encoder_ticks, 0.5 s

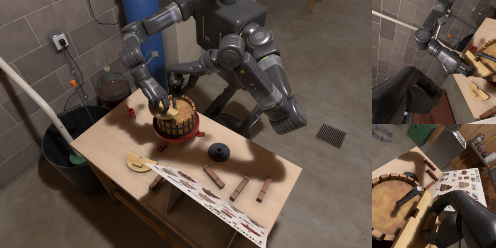R joints 82 6 -69 78 93 -75 -42, 458 125 231, 11 3 -99, -30 95 -1, 40, tips 15 19 124, 23 73 125, 7 73 125, -10 42 56, -22 42 51. L joints 66 61 -19 118 92 -85 -30, 441 260 403, 50 4 -87, -31 94 -13, 0, tips 15 -43 123, 24 -50 126, 6 -51 125, -10 -41 60, -21 -40 54. Torso joints 265. Base. Camera 730 750 949, -34 -53 -78, -82 57 -3
2985,2116,1266,2933,3110,1198,1568,40,15,19,124,23,73,125,7,73,125,-10,42,56,-22,42,51,2803,2738,1828,3386,3097,1079,1705,0,15,-43,123,24,-50,126,6,-51,125,-10,-41,60,-21,-40,54,265,0,0,2048

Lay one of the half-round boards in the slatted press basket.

2973,2098,1255,2961,3088,1218,1606,25,17,42,119,22,62,123,5,63,122,-11,42,56,-22,42,51,2803,2737,1827,3385,3096,1079,1704,0,15,-45,123,24,-47,125,6,-49,125,-10,-41,59,-21,-40,54,265,0,0,2048
